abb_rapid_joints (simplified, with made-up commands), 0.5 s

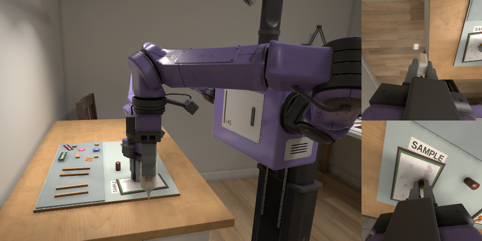R joints 121 29 50 113 -52 -70 62, 437 -103 868, 0 0 -100, 44 -90 0, 13. L joints 125 42 66 101 -32 -104 64, 490 170 1023, 0 0 -100, -36 -93 0, 23. Torso joints 702. Base. Camera 664 687 1268, -41 -88 -25, -91 42 4
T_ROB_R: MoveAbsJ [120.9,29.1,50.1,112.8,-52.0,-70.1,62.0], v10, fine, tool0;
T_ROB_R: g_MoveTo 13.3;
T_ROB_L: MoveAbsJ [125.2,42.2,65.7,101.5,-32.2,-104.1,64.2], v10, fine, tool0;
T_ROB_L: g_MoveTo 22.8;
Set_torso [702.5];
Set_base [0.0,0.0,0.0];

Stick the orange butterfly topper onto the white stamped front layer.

T_ROB_R: MoveAbsJ [123.0,31.2,51.2,113.2,-49.0,-73.4,60.4], v20, fine, tool0;
T_ROB_L: MoveAbsJ [125.3,42.2,65.7,101.5,-32.1,-104.2,64.3], v10, fine, tool0;
T_ROB_L: g_MoveTo 0.0;
